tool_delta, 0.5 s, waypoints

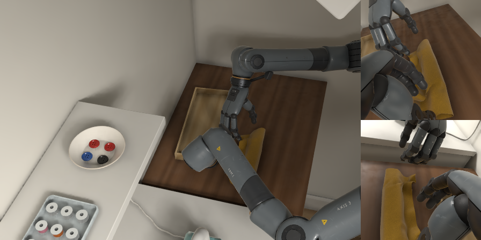R 112 1189 1111, 29 94 -18, -72 9 -69, 66, tips 16 5 123, 27 88 125, 6 88 125, -16 88 121. L 70 1186 944, 36 93 -8, -13 -4 -99, 34, tips 17 -21 124, 26 -72 125, 6 -72 124, -15 -72 121. Base. Camera 1275, -5 71 70, 100 8 0

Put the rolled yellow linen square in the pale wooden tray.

R527519513479480572501t500500500i500500500m500500500r500500500 L540586495510474465501t500500500i500500501m500499500r500500500 B500500500
